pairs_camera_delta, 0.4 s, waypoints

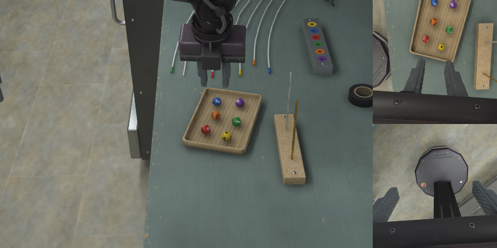R -314 -15 843, 4 78 63, -66 50 -57, 110. L 52 -82 1118, 7 57 82, 99 5 -12, 29. Camera 817, -4 -77 -63

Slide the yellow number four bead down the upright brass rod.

R: position x=+0 y=+0 z=+0 | L: position x=+3 y=+17 z=+25 rotation rx=+8.9 ry=+24.8 rz=+15.5
